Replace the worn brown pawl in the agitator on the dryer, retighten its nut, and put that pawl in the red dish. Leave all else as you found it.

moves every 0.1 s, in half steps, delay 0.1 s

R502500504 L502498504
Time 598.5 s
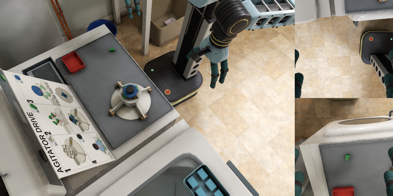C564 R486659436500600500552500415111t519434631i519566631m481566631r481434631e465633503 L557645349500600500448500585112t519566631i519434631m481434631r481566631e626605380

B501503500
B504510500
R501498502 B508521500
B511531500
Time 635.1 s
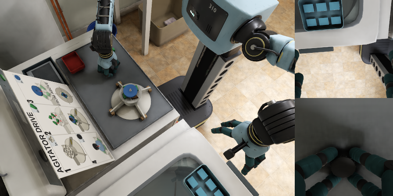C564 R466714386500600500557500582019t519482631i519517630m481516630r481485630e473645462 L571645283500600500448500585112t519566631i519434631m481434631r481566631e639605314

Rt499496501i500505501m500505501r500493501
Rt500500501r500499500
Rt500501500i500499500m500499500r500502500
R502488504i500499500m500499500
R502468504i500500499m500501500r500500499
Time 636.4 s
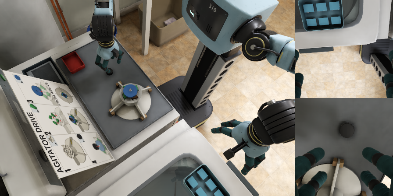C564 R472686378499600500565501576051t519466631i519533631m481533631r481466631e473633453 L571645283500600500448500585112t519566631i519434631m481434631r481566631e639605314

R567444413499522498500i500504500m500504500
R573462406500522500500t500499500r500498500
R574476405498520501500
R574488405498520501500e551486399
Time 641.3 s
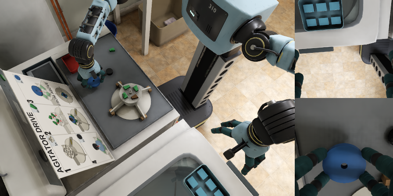C564 R451708367501600500580499560042t519472631i519530631m481529631r481473631e479644438 L571645283500600500448500585112t519566631i519434631m481434631r481566631e639605314

R503532501t500503499i500495499m500495499r500505499
Rt500499500i500501500m500501500r500499500
R502506504t500497500i500503500m500503500r500497500
Rt500495500i500505500m500505500r500495500
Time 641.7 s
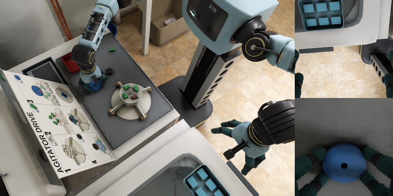C564 R451714367500600500580500560045t519470631i519532631m481530631r481471631e480646437 L571645283500600500448500585112t519566631i519434631m481434631r481566631e639605314

Rt500491500i500508500m500508500r500490500
Rt500493500i500508500r500492500
Rt500497500i500507500m500504500r500495500
Ri500503500
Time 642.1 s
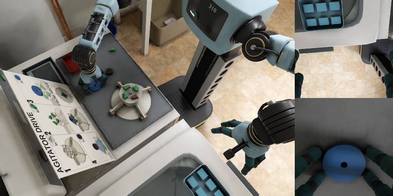C564 R451714367500600500580500560059t519462631i519538631m481537631r481463631e480646437 L571645283500600500448500585112t519566631i519434631m481434631r481566631e639605314

R502484504t499498500i500502500m500502500r500498500
R504458503
R508424498t500501500i500497500m500500501r500501500
R517394493m500499500r500501500e491446500
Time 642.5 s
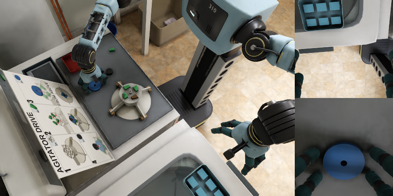C564 R451712367500600500580500560064t518461631i519541631m481539631r481461631e479645438 L571645283500600500448500585112t519566631i519434631m481434631r481566631e639605314

R531376486t500505500i500495500m500495500r500505500
R547372478t500505500i500495500m500495500r500505500
R567382468t500505500i500495500m500495500r500505500
R582394459t500505500i500495500m500495500r500505500
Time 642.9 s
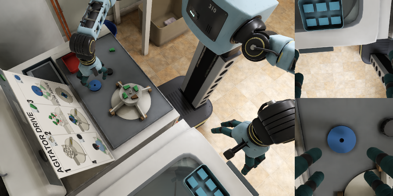C564 R455694365499600499580501560055t519465631i519537631m481536631r481465631e478636438 L571645283500600500448500585112t519566631i519434631m481434631r481566631e639605314

R598414451t500505500i500495500m500495500r500505500
R613436443t500505500i500495500m500495500r500505500
R621460439i500495500m500496500r500504500
R624480435i500497500e544486432
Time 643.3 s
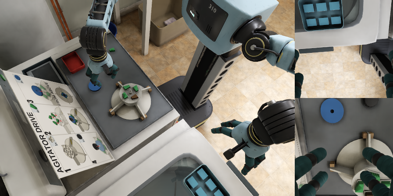C564 R469679357499600500580501560044t519471631i519531631m481530631r481470631e481630433 L571645283500600500448500585112t519566631i519434631m481434631r481566631e639605314

R624492435t500506499i500491498m500490498r500509498
R624498435t500502500i500496500m500496500r500503500
R609506445t500499500i500500501m500501500r500499500
R579520461t500497501i500503501r500497501
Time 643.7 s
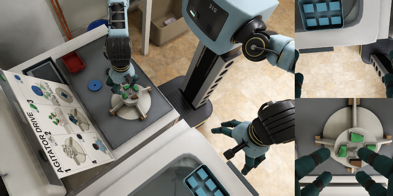C564 R489676345499600500580500560032t519476630i519524630m481523630r481476630e488628422 L571645283500600500448500585112t519566631i519434631m481434631r481566631e639605314

R545524479
hold
hold
R502502504
